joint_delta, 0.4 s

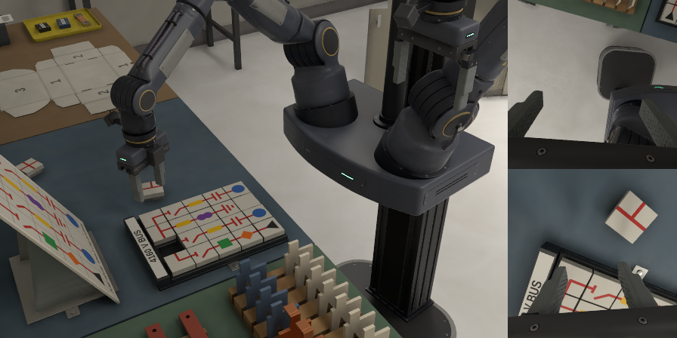R joints -14 52 -9 72 -15 60 86, 579 -136 77, 0 1 -100, -94 -34 0, 57. L joints -16 -14 -8 91 -23 105 3, 282 322 395, 0 0 -100, 0 -100 0, 110. Torso joints 586. Base. Camera 1010 849 850, -48 -66 -57, -80 60 -4

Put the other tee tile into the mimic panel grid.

R595442575589419464137500 L500500500499500500500500 B500500500
